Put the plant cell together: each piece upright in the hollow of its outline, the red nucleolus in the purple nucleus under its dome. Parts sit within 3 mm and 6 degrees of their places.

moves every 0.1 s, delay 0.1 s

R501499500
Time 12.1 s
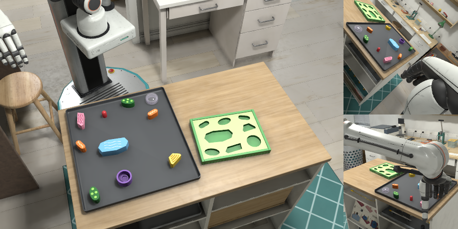C552 R340737516500600499562500422136t521485675i530648677m506649678r482650673l460647646e388657610

hold
Ri501500500m501500500r500485502l500497502
R500500501i503500500m502500500r501441491l502469509
Rm503500500r502416458l509424494
Ri503501500r503428424l511413455
Rr501466433l506444432
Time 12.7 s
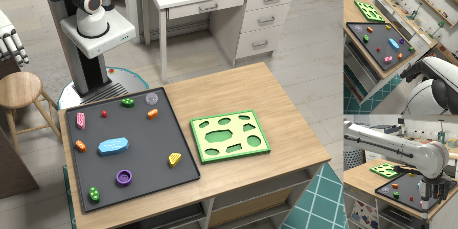C552 R340737516500600500562500422136t521485675i533648677m508649678r484574648l466590651e388657610

Rr501493464l502483451
Rr501500491l501500480
R501500500i500499500r501500497l501501493
R504502497500498500500t500506502i500494501m500494500
R510505493500496500500t500511502i500489501m500488500
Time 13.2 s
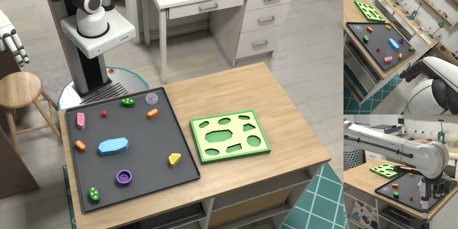C552 R341737515500600499563500423136t521485675i533643679m509648678r486557594l470555586e388657610

R519510485500491500500t500511501i500492499m500488500
R529516476500485500500t500511500i500496498m500488500
R535521469500482500500t500509499i500495498m500488500
R540524465500480500500t500511500i500490500m500488500
R543525463499479500500t500512500i500488500m500488500
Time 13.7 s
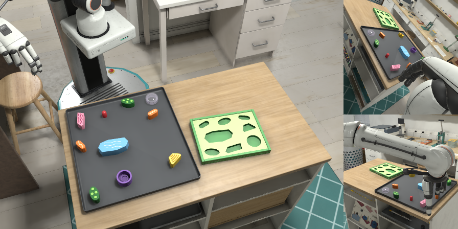C552 R357747502499600501583501444104t522503677i533630678m509627678r486557594l470555585e383659599

R543525464499479499500t500512500i500487500m500488500
R542524465499479499500t500511500i500488500m500488500
R543525464499478499500t500510500i500488500m500488500
R543525464499479499500t500510500i500488500m500488500
R542525464499479499500t500510500i500488500m500488500
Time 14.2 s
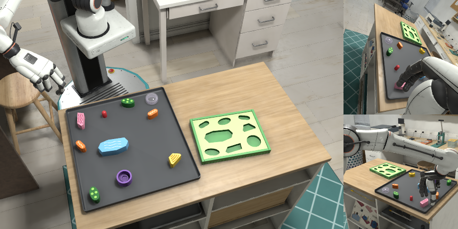C552 R381761482499600501598501482068t522520677i533610678m509609678r486557594l470555585e381669576

R540523466499480499500t500509500i500488500m500488500
R538522468499482499500t500510500i500494500m500495500
R528517476498486499500t500510500i500495500m500495500
R519511485498490499500t500501500
R510504492499495499500t500508498i500492499m500492498r500501497l500501497
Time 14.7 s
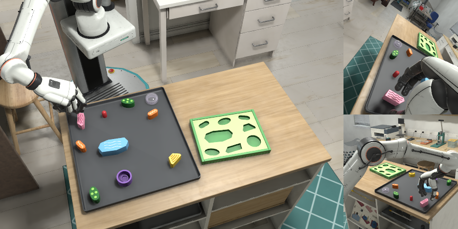C552 R398771467499600501599500512043t522534677i533599678m508598678r486557594l470555585e384681558

Rt500503500i500498500m500499500r500501500l500501500
R500499501t500508499i500497499m500497499r500500499l501500499
Rt501514498i499495499m500496499r500501497l501501497
Rt500499500i500502500m500502500r500500501l501500500
hold
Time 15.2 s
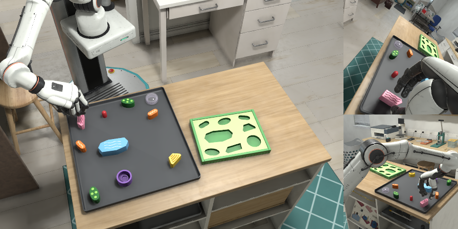C552 R399772466500600500599500514025t522545675i533592677m508591677r486558591l470556582e384684555

Rt499491502r500500503l500500502
R500498502r500500501l500500501
hold
R500498502
hold
hold
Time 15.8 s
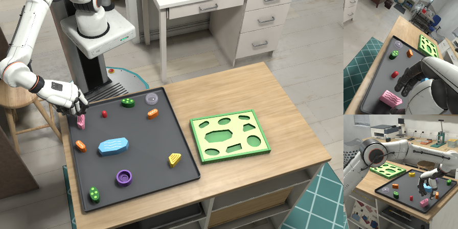C552 R399772466500600500599500514038t521536677i533596678m509596677r486557594l470556585e384684555

R507509502499500500500
R513519503
R515524503
R511523502t500503500i500499501m500498501
R506520502499500500500t500504499i500501500m501500500
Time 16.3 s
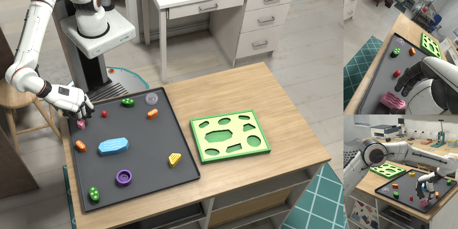C552 R404780467500600500599500514038t521536677i533597678m509596677r486557594l470556585e386684554

R502514501t500508499i500498500m500498500r500500498l500500498
R500506501t500501500m500499500r500500501l501500500
Rt500503500i500497500m500498500r500500499l500500499
R500499502t500497500m500499500r500500501l500500501
Rt500501500i500498500m500498500
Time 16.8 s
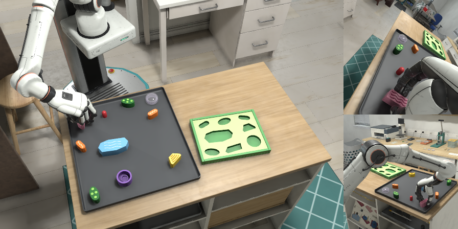C552 R405786467500600499599500514030t521542676i533594678m509594678r486557593l469556584e386685553

Rt500503500i500496500m500495500
Rt500503500i500496500
Rt500503500i500495500m500495500l501500500
Rt500503500i500495500m500495500
Rt500499500i500495500m500501500
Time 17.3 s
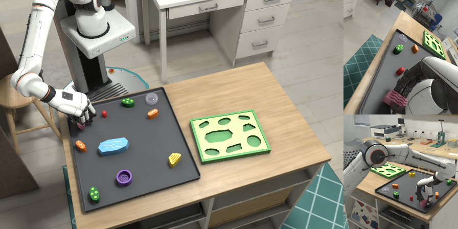C552 R405786467500600499599500514023t521543677i534589678m509588678r486557594l470556584e386685553

Rt500501500i500500499m500499500
Rt500506498i500499499m500498498r500500498l500500498
Rt501511497i499498499m500495498r500500496l501500496
Rr500500496
Ri499496499r500500496l501501496
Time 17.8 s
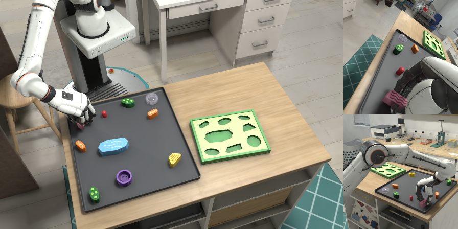C552 R405786467500600499599500514022t522545676i533588678m509588678r486557590l470556581e386685553

Rr500500496l501501496
Rr500500496
Rr500501496l500501497
Rr500501496l500501497
R500497501
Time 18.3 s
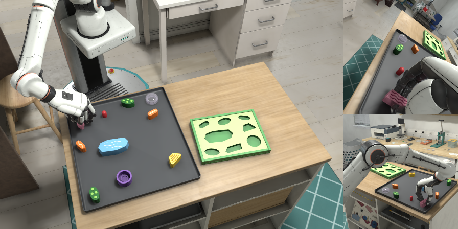C552 R405786467500600499599500514022t522545676i533588678m509588678r486557585l470557576e386685553

R500489501r499501496l500501497
R501478502
R507469504500501500500
R517467507500503500500r500502499l500501499
R530476512500505500500
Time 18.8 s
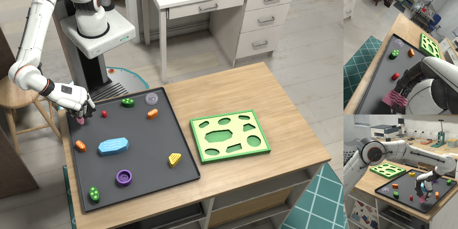C552 R407776468500600499599500513022t522545676i533588678m509588678r486558581l469559573e387682556

R543486516500508500500
R552495519500510500500r499502499
R555497521500510500500
R556499522500510500500
R557499522499511499500
